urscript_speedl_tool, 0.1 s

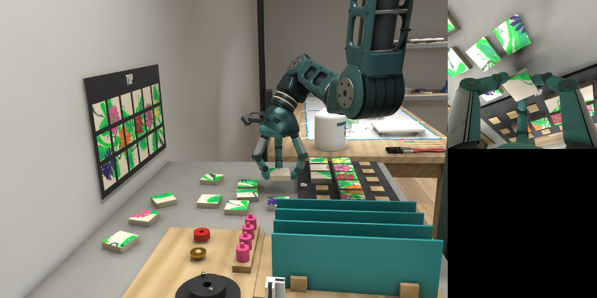R 119 312 885, 0 100 2, 91 0 42, 49, tips 0 -36 152, 24 14 151, -30 18 152. Base. Camera 366, -1 27 96, 100 5 0

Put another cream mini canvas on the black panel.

speedl(in_tool([-0.040, 0.036, -0.046, -0.31, 0.77, -1.10]), a=5)
rq_move(196)
set_thumb([0.000, 0.000, 0.000])
set_index([0.000, 0.000, 0.000])
set_middle([0.000, 0.000, 0.000])
set_base([0.000, 0.000, 0.00])
